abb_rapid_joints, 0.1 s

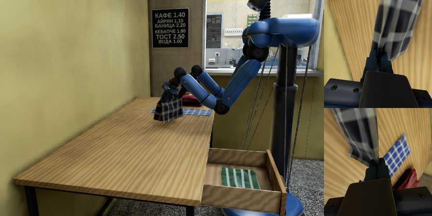R joints -34 23 112 -33 -111 -50, 552 -30 991, 54 -25 -81, 73 -34 59, 6. L joints -2 24 110 13 -101 -107, 633 145 992, 53 -25 -81, -73 35 -59, 11. Torso joints 627. Base. Camera 246 1767 1359, 23 -94 -25, -97 -23 -2
T_ROB_R: MoveAbsJ [-34.4,23.1,112.1,-33.0,-111.0,-49.7], vmax, fine, tool0;
T_ROB_R: g_MoveTo 6.4;
T_ROB_L: MoveAbsJ [-2.1,24.3,110.5,13.3,-100.7,-106.7], vmax, fine, tool0;
T_ROB_L: g_MoveTo 10.5;
Set_torso [626.8];
Set_base [0.0,0.0,0.0];

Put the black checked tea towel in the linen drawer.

T_ROB_R: MoveAbsJ [-34.8,23.0,112.5,-33.4,-111.3,-49.7], vmax, fine, tool0;
T_ROB_R: g_MoveTo 3.8;
T_ROB_L: MoveAbsJ [-2.0,24.0,111.2,13.4,-101.0,-106.7], vmax, fine, tool0;
T_ROB_L: g_MoveTo 5.1;
Set_base [-4.9,1.4,0.3];
